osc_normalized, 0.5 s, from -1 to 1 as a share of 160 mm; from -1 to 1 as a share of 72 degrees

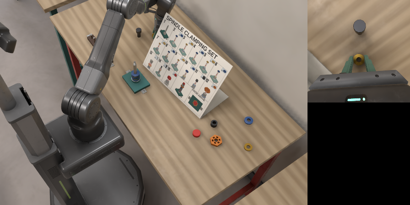R 633 320 876, -22 14 -97, 55 83 0, 34. Base. Camera -123 -792 2249, 31 46 -83, 83 -56 0

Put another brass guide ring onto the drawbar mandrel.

[-0.425, 0.062, 0.409, -0.013, -0.021, -0.020, 0.49, 0.000, 0.000, 0.000]
